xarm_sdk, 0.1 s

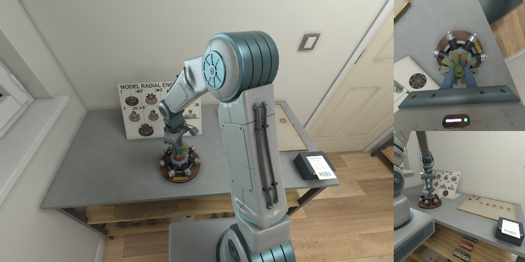R 471 185 153, 0 -2 -100, -87 49 -1, 25. Base. Head -5 48. Camera 2 143 767, 67 -6 -74, -9 -100 0
arm.set_servo_cartesian([470.9, 185.1, 152.8, -179.7, -0.9, -119.2])
arm.set_gripper_position(191)
base.move(0.0, 0.0, 0.0)
head.move(-4.9, 47.9)

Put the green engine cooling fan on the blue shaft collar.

arm.set_servo_cartesian([471.0, 185.2, 150.7, -179.7, -0.8, -119.2])
arm.set_gripper_position(161)
base.move(-0.1, 0.0, 0.0)
